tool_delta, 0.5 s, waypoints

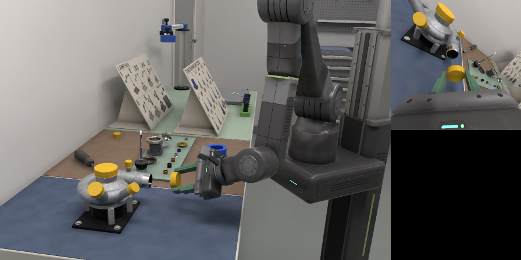R -32 427 909, -78 42 47, 8 -68 73, 43. Camera 507, 1 30 95, 100 -2 0

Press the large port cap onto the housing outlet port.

R512489511493520498490
